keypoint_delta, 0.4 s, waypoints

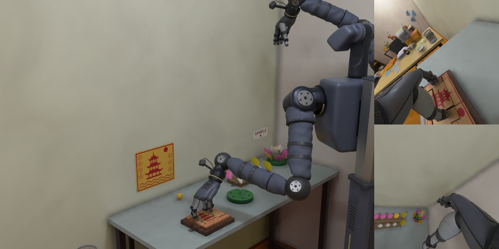R 437 129 1932, 0 100 0, -20 0 98, 96, tips 15 -12 123, 21 106 124, 4 106 125, -13 107 122, -28 104 102. L 51 763 1483, 0 100 0, 72 0 69, 71, tips 14 -1 124, 24 -87 126, 7 -88 125, -10 -42 56, -22 -42 51. Base. Camera 1509, 0 26 97, 100 2 0

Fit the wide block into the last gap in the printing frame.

L497462495511501505489501496t500503500i500492500m500491500r500502506l501502504 B500500500
